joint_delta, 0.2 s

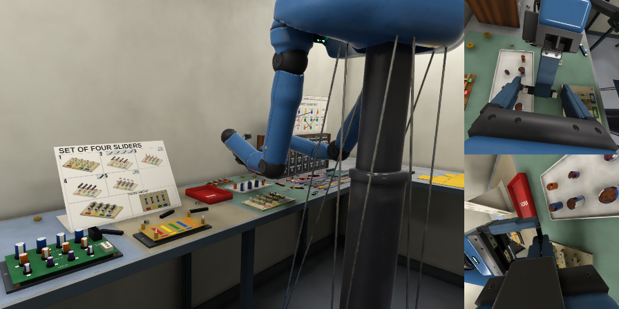R joints -20 21 81 49 -93 12, 490 114 120, -19 73 -65, 17 -63 -76, 7. L joints 9 4 106 46 -100 109, 490 120 129, 18 -69 -70, -97 -26 0, 80. Torso joints 753. Base. Camera -761 765 408, 91 -38 -15, -38 -92 2

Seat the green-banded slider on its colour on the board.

R500500500500500500493 L540508537517444508500 B500500500
